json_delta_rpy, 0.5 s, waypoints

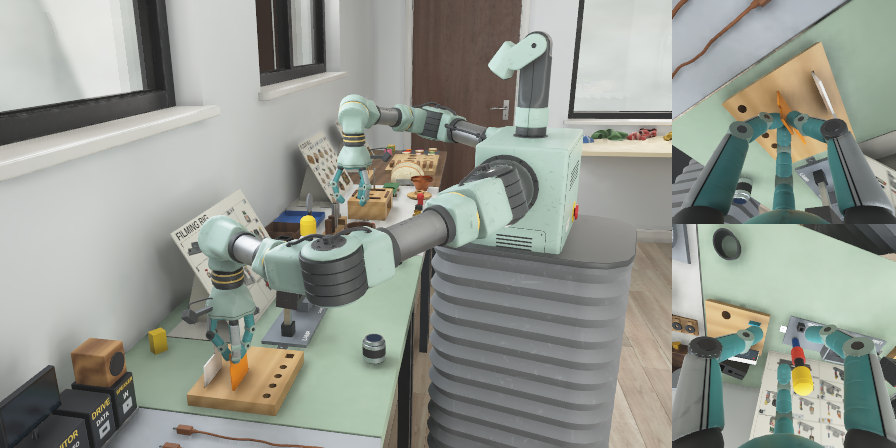R 511 -162 252, 0 0 -100, 0 100 0, 55, tips 0 -35 146, 31 18 147, -31 18 146. L 476 460 95, 0 -1 -100, 97 25 0, 5, tips 0 12 147, 7 -4 147, -9 -5 147. Base. Camera -171 1250 670, 44 -84 -30, -89 -46 -2

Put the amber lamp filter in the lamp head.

{"right": {"position": {"x": -0.5, "y": 0.3, "z": 0.7}, "rotation": {"roll": 0.0, "pitch": 0.1, "yaw": 0.0}, "thumb": {"thumb_x": 0.0, "thumb_y": 0.1, "thumb_z": 0.0}, "index": {"index_x": 0.1, "index_y": 0.2, "index_z": -0.1}, "middle": {"middle_x": -0.4, "middle_y": 0.4, "middle_z": -0.1}}, "left": {"position": {"x": -1.2, "y": 0.1, "z": 27.4}, "grip": 0.05, "thumb": {"thumb_x": 0.0, "thumb_y": -18.9, "thumb_z": -10.4}, "index": {"index_x": -19.4, "index_y": 12.2, "index_z": -15.4}, "middle": {"middle_x": 21.9, "middle_y": 12.8, "middle_z": -14.4}}}
